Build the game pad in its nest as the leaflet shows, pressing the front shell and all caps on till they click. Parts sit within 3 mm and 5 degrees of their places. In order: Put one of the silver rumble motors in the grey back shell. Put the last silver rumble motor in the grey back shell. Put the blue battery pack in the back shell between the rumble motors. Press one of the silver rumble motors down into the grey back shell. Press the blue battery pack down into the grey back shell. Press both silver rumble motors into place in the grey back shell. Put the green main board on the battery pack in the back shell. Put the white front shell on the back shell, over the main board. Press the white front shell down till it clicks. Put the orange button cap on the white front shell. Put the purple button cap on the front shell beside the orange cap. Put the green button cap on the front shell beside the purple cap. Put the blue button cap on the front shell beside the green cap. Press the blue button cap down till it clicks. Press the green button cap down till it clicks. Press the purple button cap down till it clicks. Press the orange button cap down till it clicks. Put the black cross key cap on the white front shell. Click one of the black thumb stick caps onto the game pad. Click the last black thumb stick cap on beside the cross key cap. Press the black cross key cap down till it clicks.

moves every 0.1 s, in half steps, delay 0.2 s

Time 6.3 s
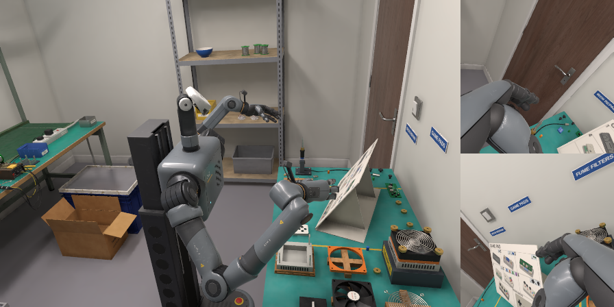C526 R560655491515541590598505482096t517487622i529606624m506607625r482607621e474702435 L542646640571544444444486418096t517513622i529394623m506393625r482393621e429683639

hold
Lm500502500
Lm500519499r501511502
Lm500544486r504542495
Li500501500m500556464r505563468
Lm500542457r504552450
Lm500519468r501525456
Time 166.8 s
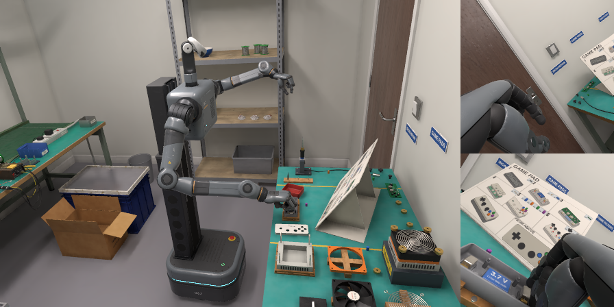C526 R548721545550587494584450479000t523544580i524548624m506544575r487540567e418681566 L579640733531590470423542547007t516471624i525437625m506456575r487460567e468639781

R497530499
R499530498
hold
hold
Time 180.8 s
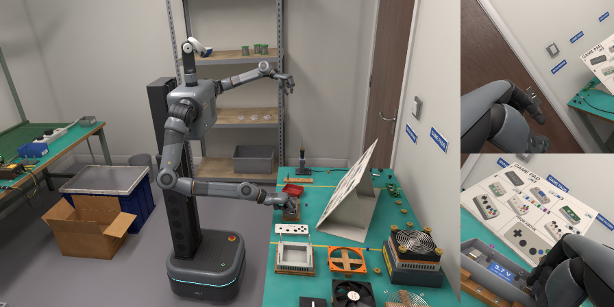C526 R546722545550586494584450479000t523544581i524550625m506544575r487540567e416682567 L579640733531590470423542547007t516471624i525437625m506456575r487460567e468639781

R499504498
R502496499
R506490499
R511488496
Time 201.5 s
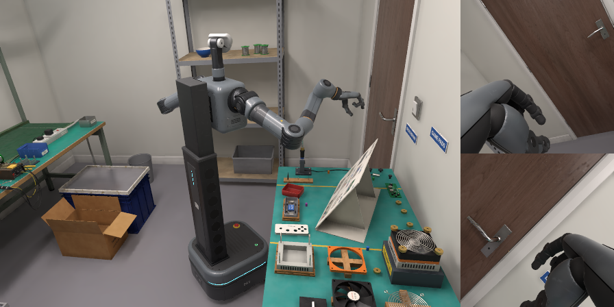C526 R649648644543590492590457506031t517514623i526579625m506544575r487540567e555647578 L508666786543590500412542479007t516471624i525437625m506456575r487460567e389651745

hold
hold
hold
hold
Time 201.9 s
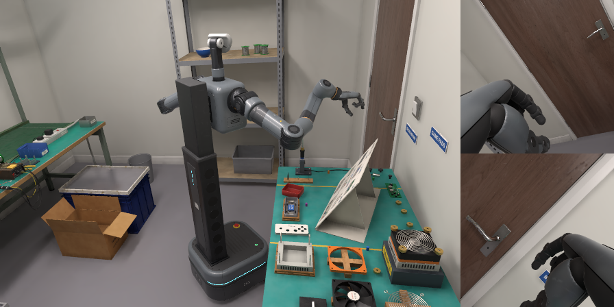C526 R648648644543590492590457506031t517514623i526579625m506544575r487540567e555647578 L508666786543590500412542479007t516471624i525437625m506456575r487460567e389651745

R500504500 L500504500
R500518500e500518500 L500518500e500518500
R500534500e500536500 L500534500e500536500
R500546500e500546500 L500546500e500546500
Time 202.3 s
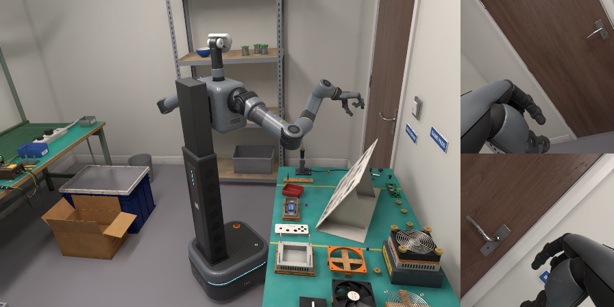C526 R648649643543590492590457506031t517514623i526579625m506544575r487540567e555648578 L508667786543590500412542480007t516471624i525437625m506456575r487460567e389652745

R500552500e497548499 L500552500e501546497
R500552500e497546499 L500550500e501546497
R500544500e500542500 L500544500e500542500
R500542500e500542500 L500542500e500542500
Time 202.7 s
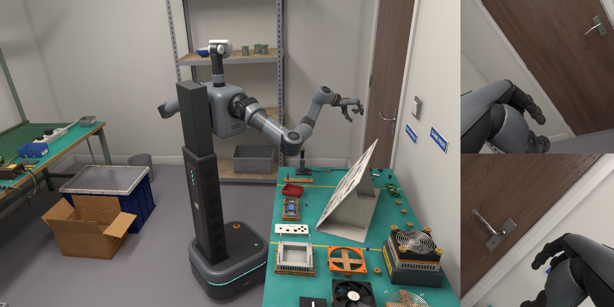C526 R648659644543590492590457506031t517514623i526579625m506544575r487540567e554658578 L508677786543590500412542479007t516471624i525437625m506456575r487460567e389662745

R500540500e500542500 L500542500e500542500
R499534498e502540499 L500534500e500540504
R499520498e503528501 L500520500e499530507
hold
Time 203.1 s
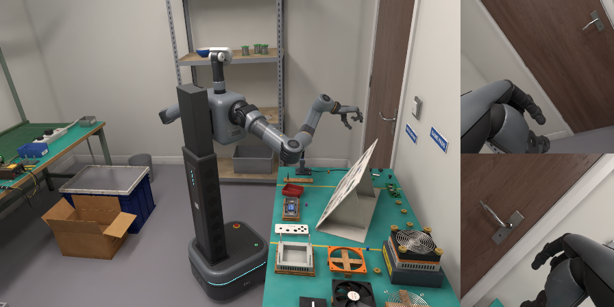C526 R648668644543590492590457506031t517514623i526579625m506544575r487540567e554667578 L508686786543590500412542479007t516471624i525437625m506456575r487460567e389671745

hold
L500500500
hold
R501502502
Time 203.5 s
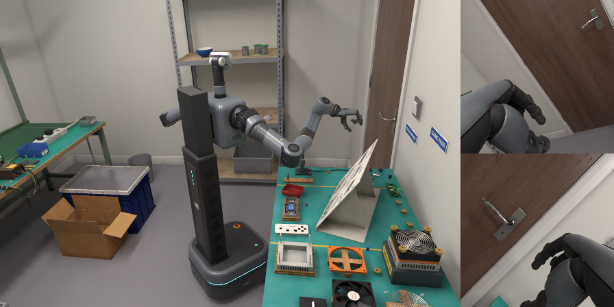C526 R648669643543590492590457506031t517514623i526579625m506544575r487540567e555668578 L508687786543590500412542479007t516471624i525437625m506456575r487460567e389673746

R505508493504502503500
R512518475506502506500
R522534456510506510500
R531548440518512515500
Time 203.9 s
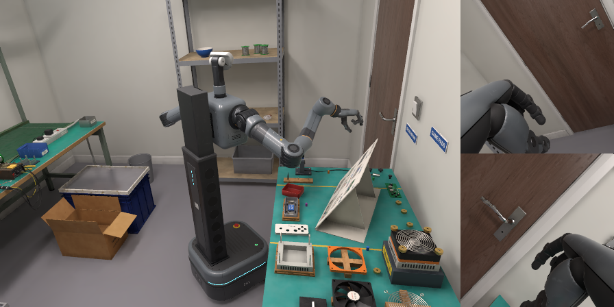C526 R649671641541591493591459505031t517514623i526579625m506544575r487540567e554669577 L508687786543590500412542479007t516471624i525437625m506456575r487460567e389673746

R541554434520518516500
R549554436519524517500 L500500500
R552546449517528514500
R549536461513532511500e527502524
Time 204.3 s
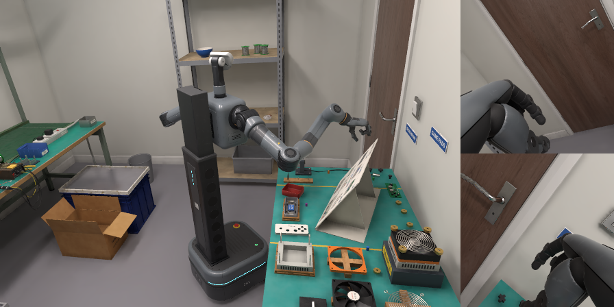C526 R657682628530595502595470488031t517514623i526579625m506544575r487540567e552674578 L508687786543590500412542479007t516471624i525437625m506456575r487460567e389673746

R547526474509534509500
R546516484506536506500
R545512494504538503500
R540508498502538504500
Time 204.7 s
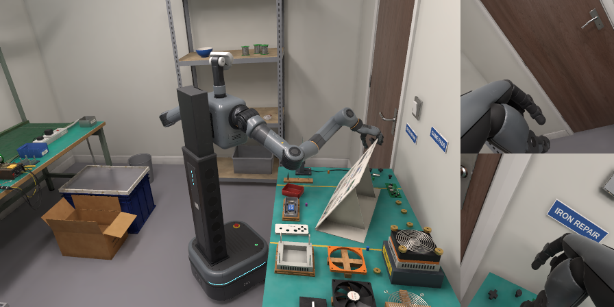C526 R667688622524597503590479463031t517514623i526579625m506544575r487540567e559674585 L508687786543590500412542479007t516471624i525437625m506456575r487460567e389673745

R536506499502538504500
R530508497503536501500
R524512494504536500500
R518516488504538500500
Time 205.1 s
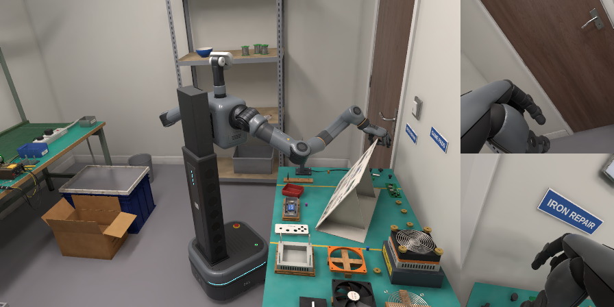C526 R675690621522598498577482439031t517514623i526579625m506544575r487540567e568674596 L508687786543590500412542479007t516471624i525437625m506456575r487460567e389673745

R513520486506538499500
R509522484506536499500
R506524481508536498500
R499526478509536495500
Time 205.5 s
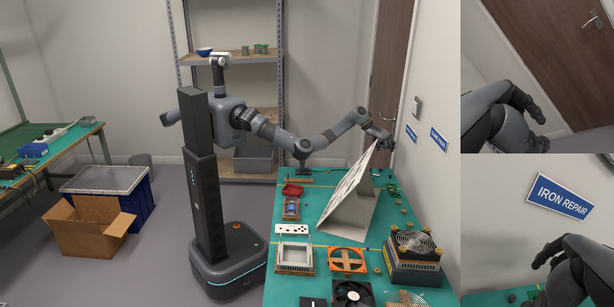C526 R678694618521598497557485419031t517514623i526579625m506544575r487540567e573674605 L508687786543590500412542479007t516471624i525437625m506456575r487460567e389673745

R495528475509536495500e502502512
R492530473509534495500
R487532468508536493500
R483536468507536492500
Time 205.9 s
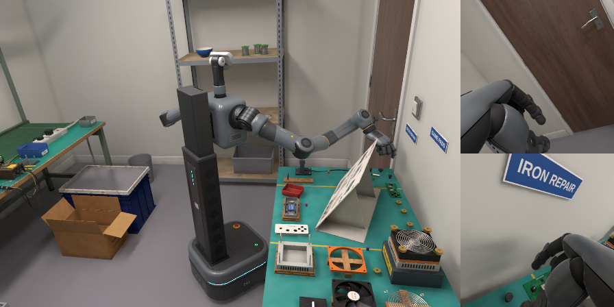C526 R677700613524597497533489406031t517514623i526579625m506544575r487540567e574675608 L508687786543590500412542479007t516471624i525437625m506456575r487460567e389673745

R480538468507534492500
R480538468508534489500
R479538466508536489500
R479536466506536490500
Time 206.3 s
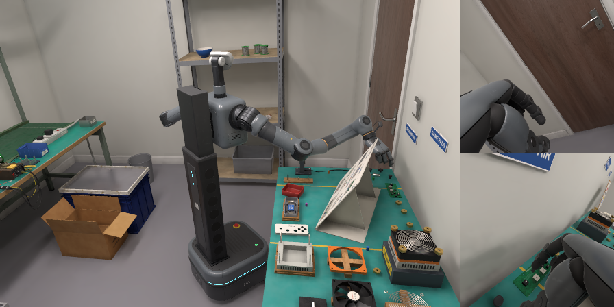C526 R673708606530595495507493400031t517514623i526579625m506544575r487540567e571679609 L508687786543590500412542479007t516471624i525437625m506456575r487460567e389673745

R479534466506534490500
R480534468508534489500
R483528468508532489500
R485522472507530492500
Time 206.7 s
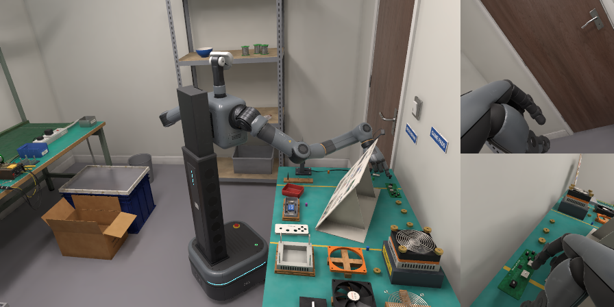C526 R668716598536593491477499403031t517514623i526579625m506544575r487540567e569683610 L508687786543590500412542479007t516471624i525437625m506456575r487460567e389673745

R490514478506524494500
R497504486506514494500
R498500492505508497500
R498500496
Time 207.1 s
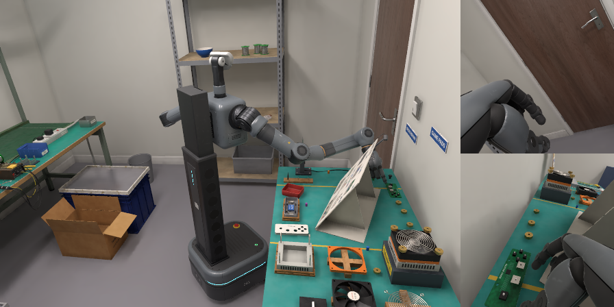C526 R667719594539591489464504407031t517514623i526579625m506544575r487540567e569684611 L508687786543590500412542479007t516471624i525437625m506456575r487460567e389673745

hold
hold
hold
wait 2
R500498496
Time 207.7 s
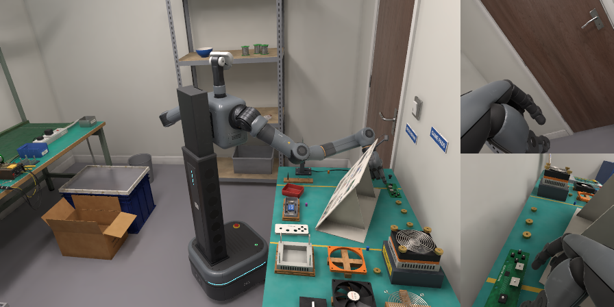C526 R666719593539591489462506408031t517514623i526579625m506544575r487540567e569684611 L508687786543590500412542479007t516471624i525437625m506456575r487460567e389673745

R499498494
hold
hold
hold
R509510491
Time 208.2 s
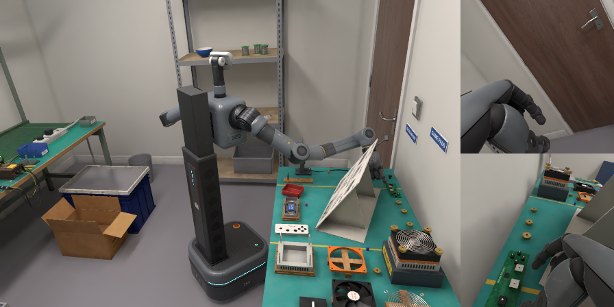C526 R666719593539591490462506408031t517514623i526579625m506544575r487540567e569684610 L508687786543590500412542479007t516471624i525437625m506456575r487460567e389673745

R518520479
R522526470
R524530469
R517530477
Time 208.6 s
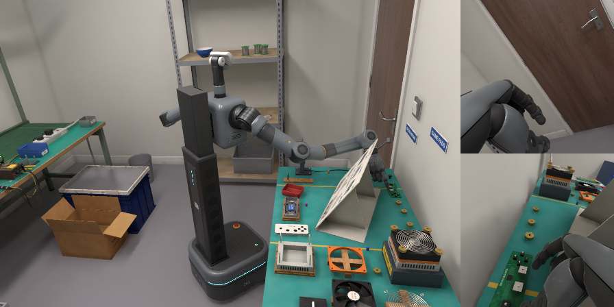C526 R669722589539591489462505408031t517514623i526579625m506544575r487540567e571682612 L508687786543590500412542479007t516471624i525437625m506456575r487460567e389673745

R508526489499500498500
R503522496
R499520498
R502520499
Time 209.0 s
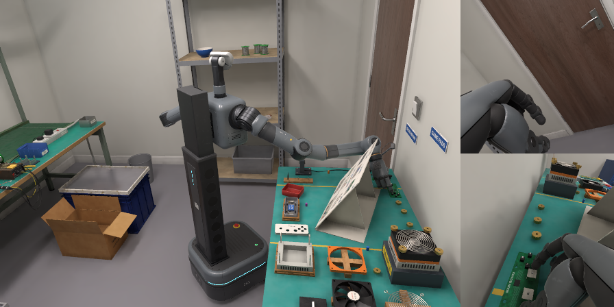C526 R671727585540591489462506408032t517513623i526579625m506544575r487540567e572680614 L507687786543590500412542479007t516471624i525437625m506456575r487460567e389673745

hold
Rt499501501
R502520499t499501501
R502518499t499504501i500497500
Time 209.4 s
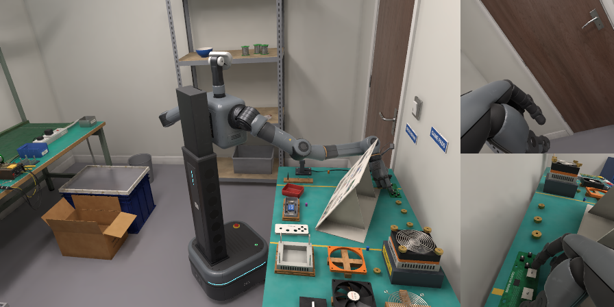C526 R671727585541591490463507407032t518513623i526579625m506544575r487540567e572681613 L507687786543590500412542479007t516471624i525437625m506456575r487460567e389673745

R503512501t499505500i499495500
R503504501i500499500
R503504501497502504500
Rt500505500
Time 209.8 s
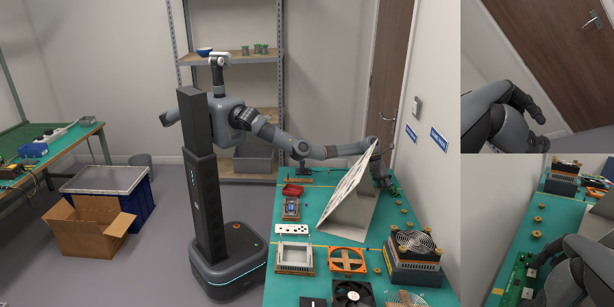C526 R671727586541591490463507407030t517515624i526578625m506544575r487540567e572681613 L507687786543590500412542479007t516471624i525437625m506456575r487460567e389673745

Rt500499500
Rt500505499i499493499m500500499r500500499
R498500496t501511498i499487498m500500497r500500497
R499500498t501516497i499484497
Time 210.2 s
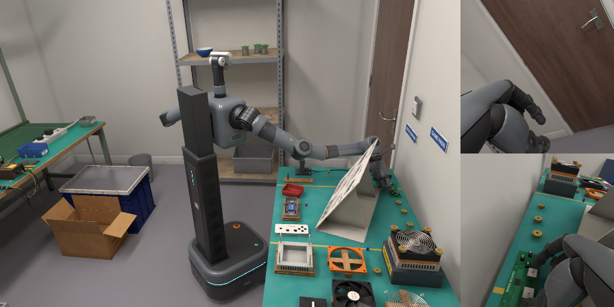C526 R672727586539591489462505408026t517517623i526577625m506544575r487540566e573680614 L508687786543590500412542479007t516471624i525437625m506456575r487460567e389673745

Rm500500497r500500497
Rt502516497i499484497m500500497r500500497
Rm500500497r500500497 L500500500
Rm500500497r500500497
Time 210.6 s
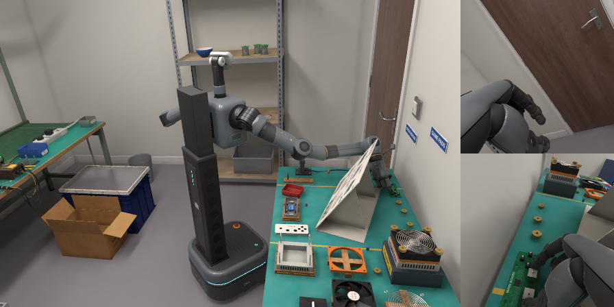C526 R671727585539591489462505408025t516519623i526576625m506544571r487540562e572680614 L508687786543590500412542479007t516471624i525437625m506456575r487460567e389673745

Rm500500497r500500497
R500496500
R500480500m500500497r500501497
R500462500
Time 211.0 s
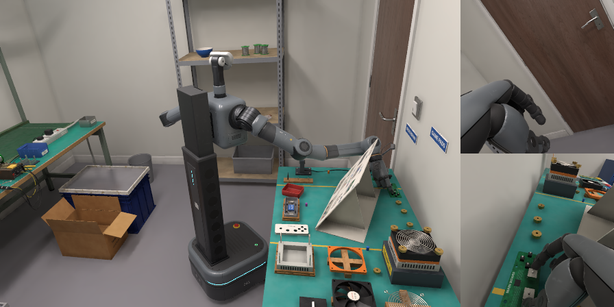C526 R671727586539591489462505408025t516519623i526576625m506544568r487540559e572680614 L508687786543590500412542479007t516471624i525437625m506456575r487460567e389673745

R500458500m500500497e501490486
R498464501r500501499e501490486
R500480500
hold
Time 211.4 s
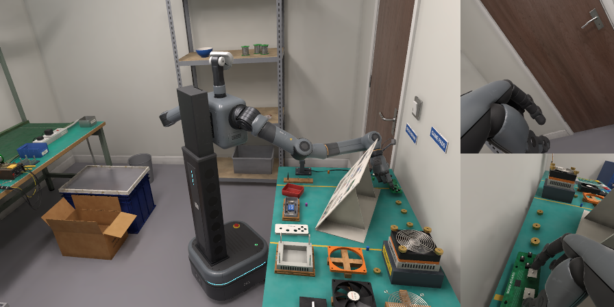C526 R671719586539591489462505408025t515519623i526576625m506544564r487541557e573679611 L508687786543590500412542479007t516471624i525437625m506456575r487460567e389673745

R500500500
hold
hold
R502488517501498497500
R504476537500494496500t504516498m500501499r500501500
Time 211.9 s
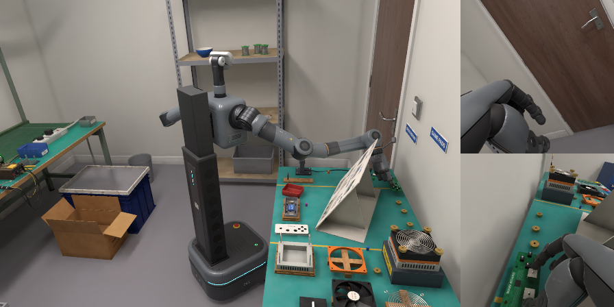C526 R671718586540591489462505408025t515519623i526576625m506544564r487542557e573678611 L508687786543590500412542479007t516471624i525437625m506456575r487460567e389673745

R506464556502488495500
R507456567502486492500
R508448576503484489500
R504444582503480489500
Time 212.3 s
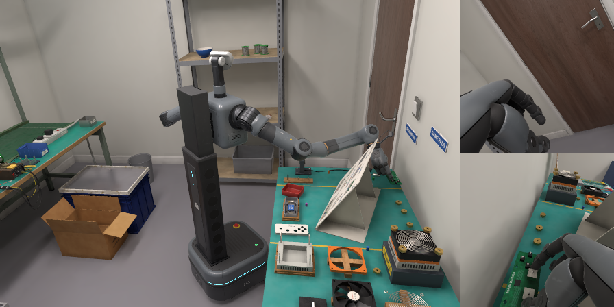C526 R673712596544589493469508405025t516519624i526576625m506545563r486543557e572680612 L508687786543590500412542479007t516471624i525437625m506456575r487460567e389673745

R500440582503478489500
R493438579503476489500
R483436573502472487500e490510485
R473438563502468487500
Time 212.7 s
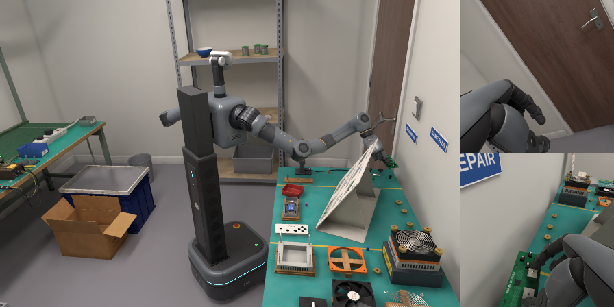C526 R673697616553585504488512401025t516519624i526576625m506545563r486543557e571682613 L508687786543590500412542479007t516471624i525437625m506456575r487460567e389673745

R458446539499468487500
R442454516498468488500
R436468496499472489500
R437480485499476494500
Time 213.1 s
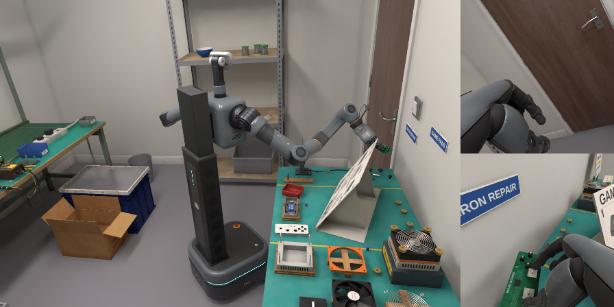C526 R664686624558580516512511401025t516519624i526576625m506545563r486543557e565686605 L508687786543590500412542479007t516471624i525437625m506456575r487460567e389673746

R452492488500482496500
R469498497499488498500
R485500502500494500500e487502484
R496500502500498500500
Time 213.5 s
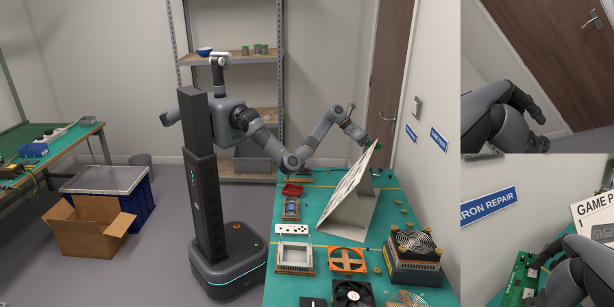C526 R655684622559578523524510403025t516519624i526576625m506545563r486543557e555691597 L508687786543590500412542479007t516471624i525437625m506456575r487460567e389673746

R500500500
hold
hold
R500494500e500494500 L498494501e499494498
R500482500e500482500 L498482501e499482498
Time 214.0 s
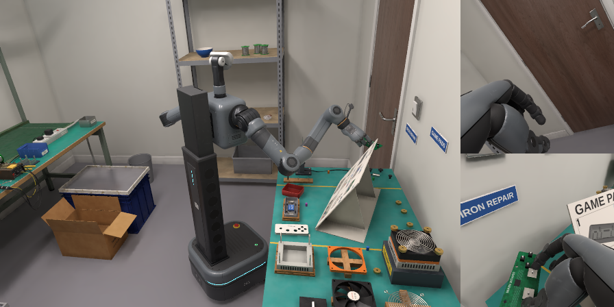C526 R655684622558578523525510404025t516519624i526576625m506545563r486543557e555690596 L508687786543590500412542479007t516471624i525437625m506456575r487460567e389673746

R500468500e500468500 L500470500e500468500
R500458500e500460500 L500458500e500460500
R500448500e503454501 L500448500e499456503
R500446500e504454503 L500446500e499454503
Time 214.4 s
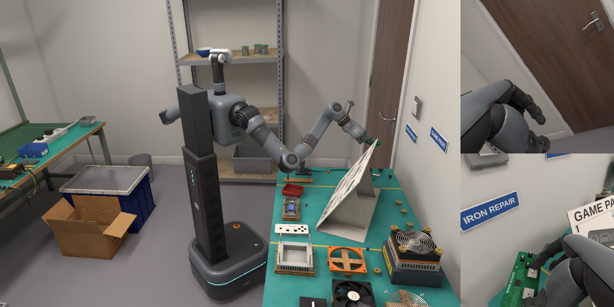C526 R655676623558578523525510404025t516519624i526576625m506545563r486543557e555684596 L508680786543590500412542479007t516471624i525437625m506456575r487460567e389667746

R500452500e500456500 L500452500e500456500
R500454500e500456500 L500454500e500456500
R500456500e500456500 L500456500e500456500
R500456500e499458498 L500458500e500456500
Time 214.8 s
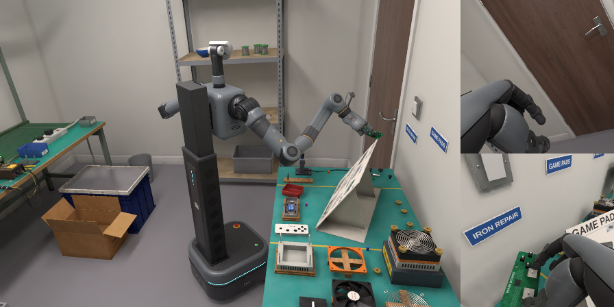C526 R655665623558578523525510404025t516519624i526576625m506545563r486543557e555675596 L508669786543590500412542479007t516471624i525437625m506456575r487460567e389657746

R500458500e499458498 L500460500e499458498
R500458500e499460498 L500460500e499458498
R500460500e498460501 L500460500e499458498
R500460500e497460499 L500458500e499458498
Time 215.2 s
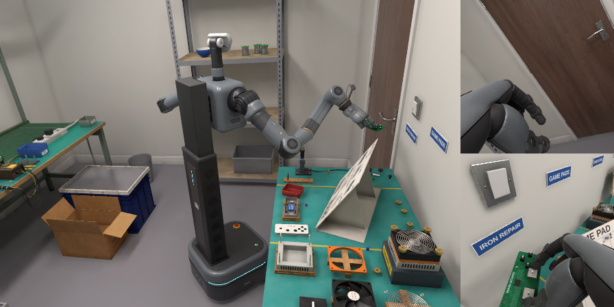C526 R655657623558578523525510404025t516519624i526576625m506545563r486543557e555665596 L508661786543590500412542479007t516471624i525437625m506456575r487460567e389648746

R500458500e499458498 L500458500e500458500
R498458501e499458498 L500458500e500460500
R498460501e497460499 L500462500e499460498
R500468500e495462498 L500468500e500460496
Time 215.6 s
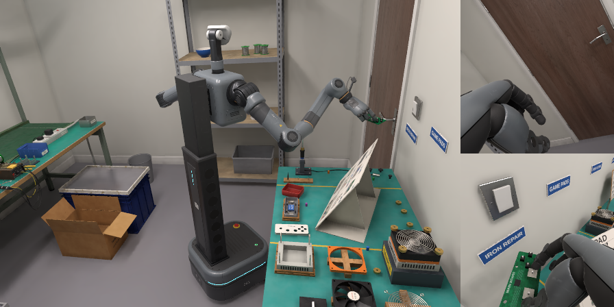C526 R655648623558578523525510404025t516519624i526576625m506545563r486543557e555656596 L508651786543590500412542479007t516471624i525437625m506456575r487460567e389639746

R500478500e495472498 L498478501e500470496
hold
hold
hold
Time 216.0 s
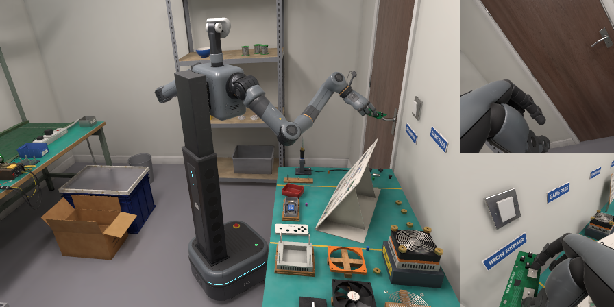C526 R654644623558578523525510404025t516519624i526576625m506545563r486543557e554650596 L508648786543590500412542479007t516471624i525437625m506456575r487460567e389633745

hold
hold
B500500499
B498500493
B494500484
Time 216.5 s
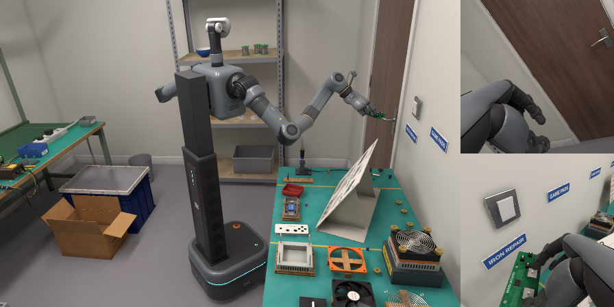C526 R654644622558578523524510404025t516519624i526576625m506545563r486543557e555651596 L508647786543590500412542480007t516471624i525437625m506456575r487460567e389633745

B490500473
R496498493 L499498494 B486500466
B482501458
R497498495 L499498498 B478501451
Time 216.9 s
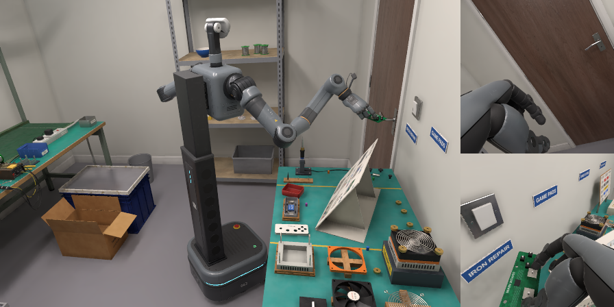C526 R645644601560578517514510402025t516519624i526576625m506545563r486543557e545651587 L515648779542590496410542488007t516471624i525437625m506456575r487460567e392633750

B476501445
R497498499 B474501440
B472501434
L499500498 B470501429
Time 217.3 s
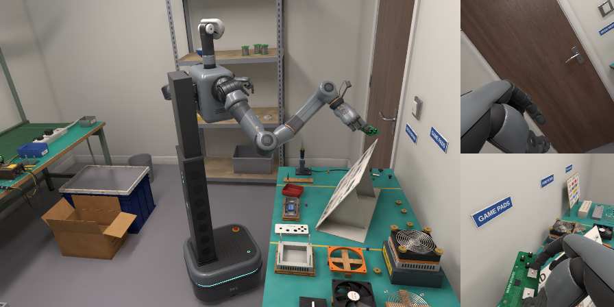C526 R623644569562578507498510401025t516519624i526576625m506545563r486543557e519651570 L524647766541590489409542503007t516471624i525437625m506456575r487460567e399633758

R497498499 B470501426
B470502424
R498498501 B470502423
L501500502 B470502426
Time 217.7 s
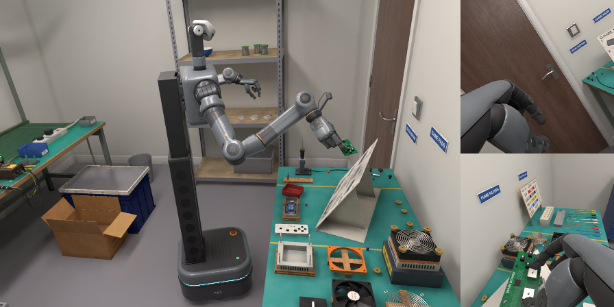C526 R583644530562578493475511404025t516519624i526576625m506545563r486543557e482651555 L533647744538590480412542524007t516471624i525437625m506456575r487460567e409633766

B472501431
B474501435
B476501440
B479501445
